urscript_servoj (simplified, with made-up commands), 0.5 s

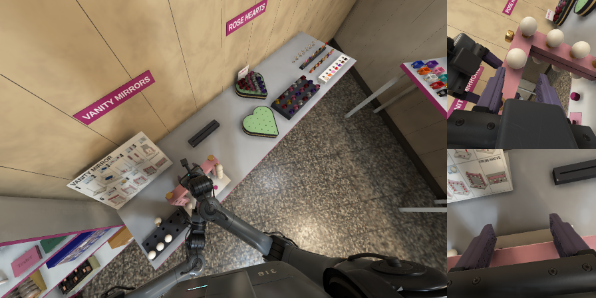R joints -3 -8 -50 100 36 -62 156, 411 131 279, 51 35 -78, 57 -82 0, 80. L joints -11 27 -76 90 67 20 -54, 305 72 242, 95 -29 7, 1 -20 -98, 48. Torso joints 740. Base. Head -10 68. Camera 216 -10 988, 37 -7 -93, -17 -98 0
right: servoj([-0.0486, -0.1477, -0.8781, 1.7460, 0.6198, -1.0796, 2.7171])
right: rq_move(39)
left: servoj([-0.1834, 0.4725, -1.3230, 1.5685, 1.1649, 0.3568, -0.9469])
left: rq_move(124)
set_torso([0.740])
set_base([0.000, 0.000, 0.0000])
set_head([-0.1754, 1.1878])

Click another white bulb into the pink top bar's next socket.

right: servoj([-0.0559, -0.1419, -0.8768, 1.7474, 0.6190, -1.0821, 2.7169])
left: servoj([-0.3127, 0.8137, -1.3111, 1.7320, 0.9834, 0.3002, -0.4628])
left: rq_move(116)
set_head([-0.1732, 1.1871])
